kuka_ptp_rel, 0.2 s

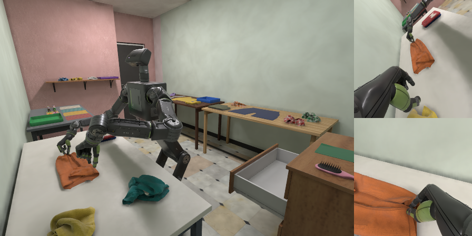R joints 21 42 -23 79 74 -48 4, 535 -270 812, -3 53 -85, 100 6 0, 0, tips 18 38 125, 16 53 126, 6 45 63, -10 43 56, -22 42 51. L joints 45 62 -36 94 100 -77 -58, 472 307 977, 10 0 -100, -24 97 -2, 18, tips 14 -24 124, 15 -69 125, 6 -43 75, -10 -41 66, -21 -39 60. Torso joints 457. Base. Camera 590 1087 1370, -59 -76 -27, -79 62 -2

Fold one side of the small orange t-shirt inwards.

R: PTP_REL {A1 0.72, A2 1.01, A3 -1.15, A4 4.75, A5 -5.22, A6 -1.47, A7 6.64}
L: GRIP(18.0)
